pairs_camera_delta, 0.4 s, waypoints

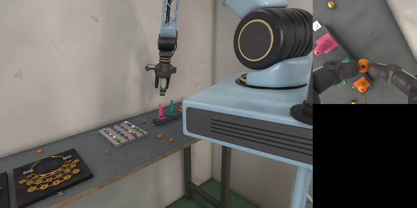R 32 -63 1169, -7 89 46, 0 -46 89, 13, tips 0 -21 158, 30 100 174, 0 15 160, -30 98 175. Base. Camera 457, -7 -95 -31

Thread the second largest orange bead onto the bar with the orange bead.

position x=+22 y=-26 z=-6 rotation rx=-2.8 ry=-34.7 rz=-11.4 grip=-13 thumb thumb_x=+0 thumb_y=+4 thumb_z=-2 index index_x=+0 index_y=-6 index_z=+2 middle middle_x=+0 middle_y=-6 middle_z=-3 ring ring_x=+0 ring_y=-2 ring_z=+1 | base forward=+0 left=+0 turn_left=+0.0
